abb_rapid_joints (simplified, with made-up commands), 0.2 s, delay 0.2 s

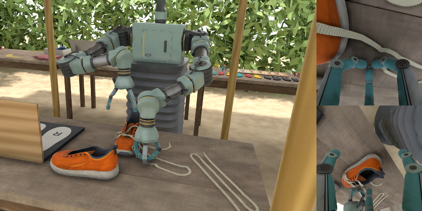R joints 65 29 -76 132 116 -127 29, 357 -83 128, 5 7 -100, -39 92 4, 142, tips 0 -82 146, 71 41 146, -71 41 147. L joints 74 12 -99 58 103 -82 23, 607 91 -1, 7 1 -100, -64 77 -4, 14, tips 0 15 132, 13 -7 132, -13 -8 132. Torso joints 397. Base. Camera 1478 313 535, -93 -19 -32, -22 97 5
T_ROB_R: MoveAbsJ [65.2,29.4,-75.7,131.7,115.9,-127.1,28.8], v10, fine, tool0;
T_ROB_R: g_MoveTo 142.1;
T_ROB_R: Set_thumb [0.0,-81.8,146.2];
T_ROB_R: Set_index [71.2,40.8,146.4];
T_ROB_R: Set_middle [-71.4,40.9,146.7];
T_ROB_L: MoveAbsJ [74.1,12.2,-98.7,57.9,102.6,-81.9,22.6], v10, fine, tool0;
T_ROB_L: g_MoveTo 14.3;
T_ROB_L: Set_thumb [0.0,15.1,132.3];
T_ROB_L: Set_index [13.0,-7.4,132.4];
T_ROB_L: Set_middle [-13.4,-7.7,132.5];
Set_torso [397.0];
Set_base [0.0,0.0,0.0];

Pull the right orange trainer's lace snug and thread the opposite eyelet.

T_ROB_R: Set_thumb [0.0,-81.7,146.3];
T_ROB_R: Set_index [71.2,41.2,145.9];
T_ROB_R: Set_middle [-70.7,40.3,146.4];
T_ROB_L: MoveAbsJ [76.8,15.2,-98.1,61.5,104.9,-84.6,23.6], v150, fine, tool0;
T_ROB_L: g_MoveTo 14.6;
T_ROB_L: Set_thumb [0.0,15.3,132.9];
T_ROB_L: Set_index [12.9,-7.5,132.3];
T_ROB_L: Set_middle [-12.9,-7.6,132.6];
Set_base [-0.2,0.0,0.0];
